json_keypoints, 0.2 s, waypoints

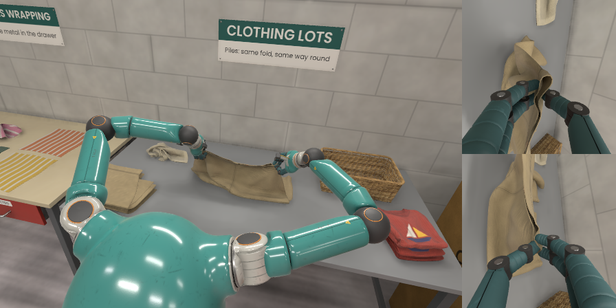R 629 -269 196, 62 50 -61, 70 0 71, 0, tips 0 -6 146, 12 2 147, -12 5 147. L 633 66 199, 70 0 -71, 71 -1 70, 0, tips 0 7 147, 12 -6 148, -12 -5 148. Base. Camera -359 -259 828, 84 17 -52, 22 -97 4
{"right": {"points": [555.2, -328.7, 268.9, 622.2, -268.6, 188.9, 636.2, -268.6, 203.1], "thumb": [0.0, -6.5, 145.6], "index": [11.5, 2.2, 146.6], "middle": [-11.5, 5.0, 146.7]}, "left": {"points": [548.3, 65.9, 284.5, 639.9, 66.0, 206.4, 625.7, 66.1, 192.3], "thumb": [0.0, 7.2, 147.0], "index": [11.5, -6.5, 148.0], "middle": [-11.5, -5.0, 147.7]}, "base": [0.0, 0.0, 0.000]}

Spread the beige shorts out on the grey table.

{"right": {"points": [532.6, -331.2, 236.1, 597.8, -267.9, 157.0, 611.9, -268.0, 171.2], "thumb": [0.0, 20.1, 128.9], "index": [11.5, -19.7, 134.2], "middle": [-11.5, -15.3, 135.5]}, "left": {"points": [525.8, 65.8, 253.5, 616.3, 65.6, 174.2, 601.9, 65.6, 160.3], "thumb": [0.0, -22.7, 128.5], "index": [11.5, 17.4, 135.3], "middle": [-11.5, 18.3, 135.3]}, "base": [0.0, 0.2, 0.000]}
